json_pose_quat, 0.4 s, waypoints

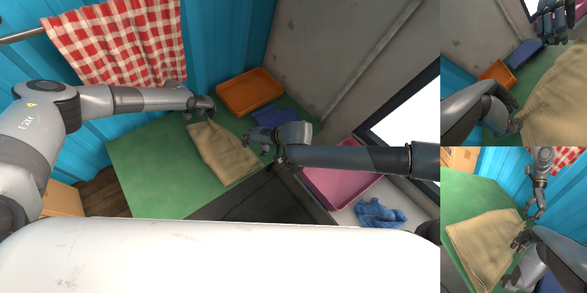R 462 -122 81, -1 1 -100, 61 80 0, 56, tips 17 11 123, 27 83 125, 6 83 125, -16 83 121. L 621 79 66, 1 1 -100, -50 87 0, 20, tips 17 -29 124, 25 -65 125, 6 -65 124, -14 -65 121. Base. Head 2 62. Camera 115 2 741, 47 2 -88, 4 -100 0
{"right": {"position": [0.462, -0.122, 0.081], "rotation": [0.007, -0.320, -0.947, -0.002], "gripper": 0.056, "thumb": [0.017, 0.011, 0.123], "index": [0.027, 0.083, 0.125], "middle": [0.006, 0.083, 0.125], "ring": [-0.016, 0.083, 0.121]}, "left": {"position": [0.621, 0.079, 0.066], "rotation": [0.007, -0.259, 0.966, 0.001], "gripper": 0.020, "thumb": [0.017, -0.029, 0.124], "index": [0.025, -0.065, 0.125], "middle": [0.006, -0.065, 0.124], "ring": [-0.014, -0.065, 0.121]}, "base": [0.000, 0.000, 0.000], "head": [0.035, 1.081]}

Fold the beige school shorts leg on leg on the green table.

{"right": {"thumb": [0.016, 0.010, 0.123], "middle": [0.006, 0.082, 0.125]}, "left": {"position": [0.621, 0.078, 0.032], "rotation": [0.009, -0.260, 0.965, -0.017], "thumb": [0.017, -0.028, 0.124], "middle": [0.006, -0.065, 0.125], "ring": [-0.015, -0.065, 0.121]}, "head": [0.033, 1.079]}
